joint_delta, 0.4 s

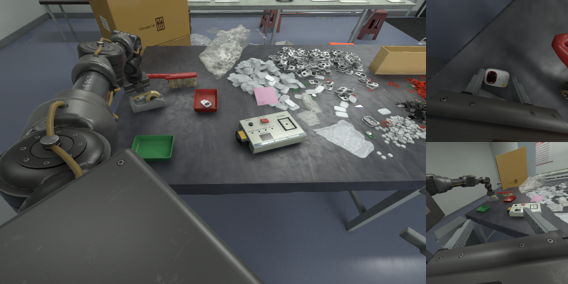R joints 33 46 -23 124 -48 21 -110, 447 -117 1002, 8 99 -7, 100 -9 -4, 110. L joints 76 65 -94 25 -65 1 -46, 416 850 767, 5 30 -95, 99 -16 0, 53. Torso joints 642. Camera 106 54 1334, 47 45 -76, 69 -72 0

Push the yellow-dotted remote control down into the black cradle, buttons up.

R499501501501500500500500 L556528504545457457499494
